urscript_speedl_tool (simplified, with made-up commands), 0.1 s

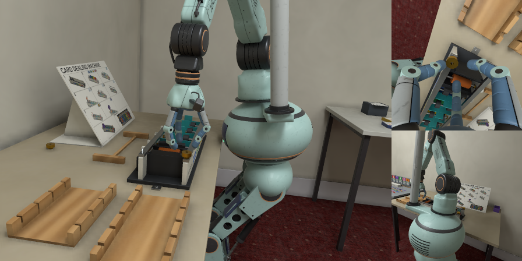R -16 242 724, -1 100 0, -98 -1 18, 45, tips 0 -31 146, 27 15 147, -27 15 147. Base. Camera 368, 2 28 96, 100 -7 0

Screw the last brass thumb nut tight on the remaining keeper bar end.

speedl(in_tool([-0.053, 0.190, -0.015, -0.05, -0.02, -0.29]), a=5)
rq_move(173)
set_thumb([0.000, 0.000, 0.000])
set_index([0.000, 0.000, 0.000])
set_middle([0.000, 0.000, 0.000])
set_base([0.000, 0.000, 0.00])
